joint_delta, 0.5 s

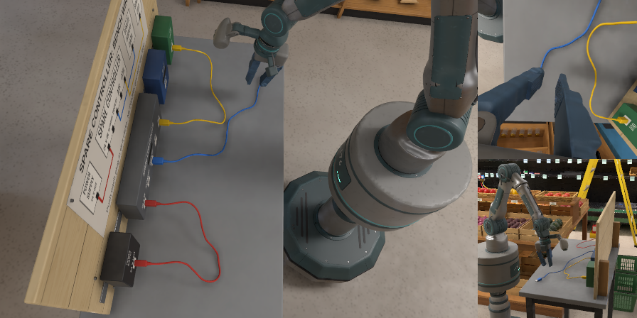R joints 24 21 122 9 28 60, 476 -183 934, 17 0 -99, 99 -3 17, 25. Torso joints 164. Base. Camera 548 491 1801, -5 -43 -90, -99 -6 8

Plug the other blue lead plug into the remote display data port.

R578507523452464651500 B500500500
